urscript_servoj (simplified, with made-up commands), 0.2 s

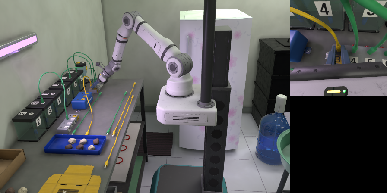R joints 34 52 101 108 36 -145, 678 -263 848, 75 17 -64, 21 -98 -1, 11. Torso joints 517. Base. Camera 7 1367 1518, 17 -90 -41, -99 -16 -5
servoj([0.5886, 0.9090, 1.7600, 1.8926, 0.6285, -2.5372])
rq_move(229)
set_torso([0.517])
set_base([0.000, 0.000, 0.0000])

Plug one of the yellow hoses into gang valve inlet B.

servoj([0.5912, 0.9043, 1.7624, 1.8830, 0.6338, -2.5253])
rq_move(254)
set_base([0.000, 0.000, 0.0002])
